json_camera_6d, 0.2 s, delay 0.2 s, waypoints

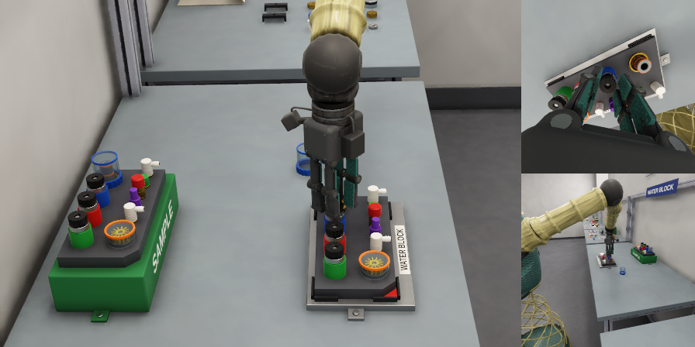R 117 39 1324, 6 85 52, 71 -40 58, 30. Camera 1684, -5 -85 -52
{"arm": {"position": [0.117, 0.039, 1.324], "rotation": [-0.699, -0.334, 0.632, 0.712, -0.398, 0.578], "gripper": 0.030}}

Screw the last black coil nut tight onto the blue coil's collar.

{"arm": {"position": [0.117, 0.040, 1.324], "rotation": [-0.997, 0.074, -0.015, -0.051, -0.510, 0.858], "gripper": 0.030}}
